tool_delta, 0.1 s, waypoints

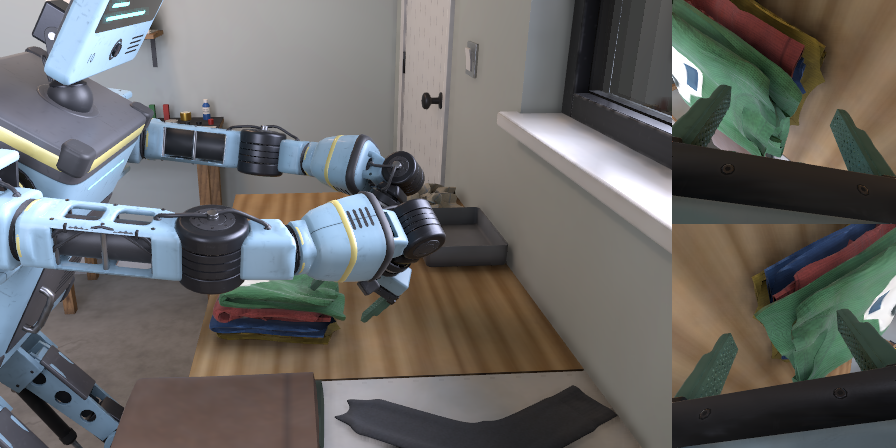R 9 519 992, -54 76 37, -81 -58 1, 95. L 12 516 1125, -55 75 -35, 81 58 -2, 95. Base. Camera 602, 0 36 93, 100 0 0

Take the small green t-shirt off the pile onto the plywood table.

R504513509503500499500 L504486509497500501500
